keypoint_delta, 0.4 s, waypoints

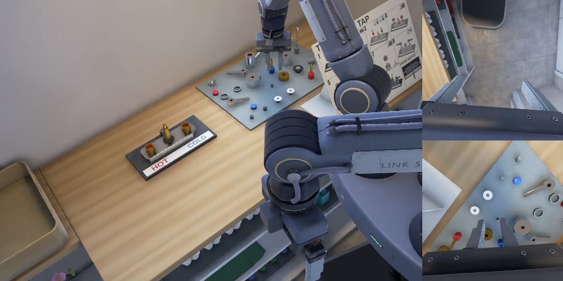R 96 840 1146, 0 100 0, -99 0 14, 28. L 47 592 340, 0 100 0, 35 0 -94, 110. Base. Camera 974, -10 71 70, 99 14 0

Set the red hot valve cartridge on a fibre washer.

R637539574497499488505500515 L500500500501500501501500501 B500500500
